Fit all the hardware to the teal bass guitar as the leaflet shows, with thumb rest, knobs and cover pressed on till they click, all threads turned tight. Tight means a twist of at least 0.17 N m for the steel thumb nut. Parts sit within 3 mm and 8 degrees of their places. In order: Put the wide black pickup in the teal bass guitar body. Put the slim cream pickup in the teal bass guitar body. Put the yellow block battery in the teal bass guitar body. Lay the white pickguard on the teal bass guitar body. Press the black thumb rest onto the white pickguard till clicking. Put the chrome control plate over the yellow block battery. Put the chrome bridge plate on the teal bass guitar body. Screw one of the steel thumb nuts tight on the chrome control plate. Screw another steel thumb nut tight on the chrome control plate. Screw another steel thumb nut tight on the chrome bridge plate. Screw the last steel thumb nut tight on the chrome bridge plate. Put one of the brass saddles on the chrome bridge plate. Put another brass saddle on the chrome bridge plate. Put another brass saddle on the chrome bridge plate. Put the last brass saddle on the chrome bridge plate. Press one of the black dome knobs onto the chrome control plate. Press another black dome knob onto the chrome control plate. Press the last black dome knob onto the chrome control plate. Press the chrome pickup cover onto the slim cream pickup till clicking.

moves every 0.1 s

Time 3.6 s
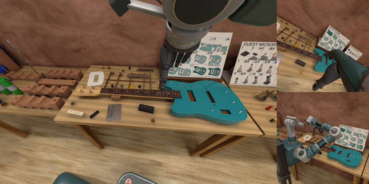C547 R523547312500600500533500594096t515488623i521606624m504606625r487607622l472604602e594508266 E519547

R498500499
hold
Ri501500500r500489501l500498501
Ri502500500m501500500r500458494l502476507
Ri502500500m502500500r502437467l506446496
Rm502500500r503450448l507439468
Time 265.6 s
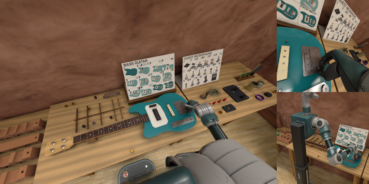C553 R594672339499600500545500589015t515532624i525564625m506561625r490541557l478542551e592618234 E483553

R500498500499557499500e439542529
R501499501499558499500
R501499501499558499500t503516495i498492498r500501499
R501498500499558499500e456512554
R501499500498558499500
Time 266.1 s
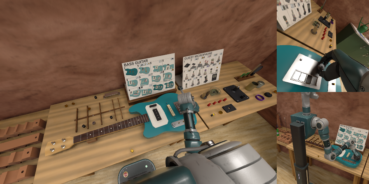C553 R595672339499600501600501502015t514531624i524563625m506561625r490543556l478542551e563634255 E483553

R502499500498555499500t503511497i499496499m500497499
R502499500499547499500t501503500i500499500m500499500
R502499499499531499500t500499500i500501500m500501500
R502499499499501499500i500502500m500501500
R502499499500473499500t501499500i500503500m500502500e517505474
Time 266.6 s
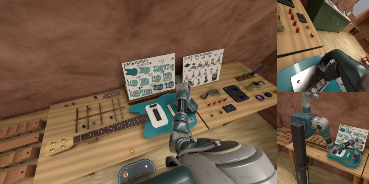C553 R595672338500600500582500443019t512529625i524564625m506562625r490543556l478542551e552632272 E483553

R502499498501454500500t501498500i500503500m500502500
R501499498501445500500t501498500m500503500
R500499499501441500500t500499499i500500499e542497445
R500499499501441500500t500500499i500499500
R500499499501441500500e555478452
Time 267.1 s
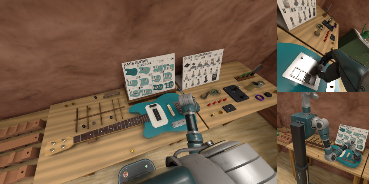C553 R595671339500600500594500534025t514526624i524566625m506565625r490543556l478542551e570632247 E483553

R499499500501441500500i500500501m500501500r500499502l500499501
R499499500501441500500t501500500i500501500r500497503l500500503
R499499499501443501500m500501500r500499505l500499503
R499498499502448501500r500499503l501497504e565440497
R500498500502454501500r500500506l501498505
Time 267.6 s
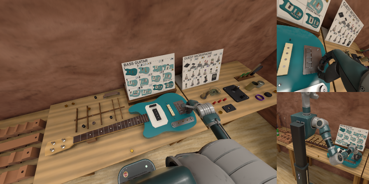C553 R594672339500600499518500598026t514526624i524567625m506567625r490541560l478540555e601610235 E483553

R500498500501460500500
R501498501501467500500r500500504
R501498501501472500500l500500501e526450534
R502498500501474500500l500500501
R501499500500474499500r500500501e501496514
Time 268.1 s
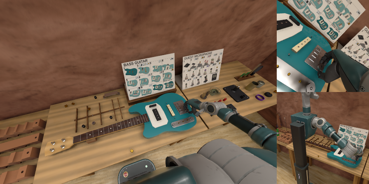C553 R593672339500600500458500591026t515526624i524567625m506567625r490540565l479539559e619582249 E483553

R500500500500469499500e487529501
R497500498500464501500e481541503
R497499498500460501500i499499500
R498499500500453500500
R499500500500446500500
